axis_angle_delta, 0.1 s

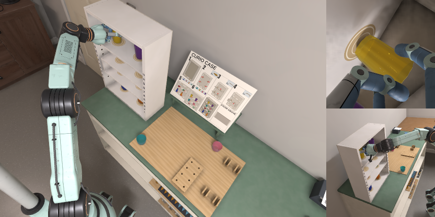R 703 293 455, 87 -23 -44, 42 -12 90, 46, tips 0 28 102, 30 14 147, -28 12 146. Base. Camera 6 -301 1071, 54 21 -82, 45 -89 7

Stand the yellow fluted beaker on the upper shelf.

position: 0.1 -0.2 -0.2; rotation: -0.71 -0.70 0.00 1.4; gripper: 3.1; thumb: 0.0 0.0 -0.1; index: -1.3 -0.2 -0.4; middle: 1.2 -0.2 -0.4
base: 0.0 0.0 0.0
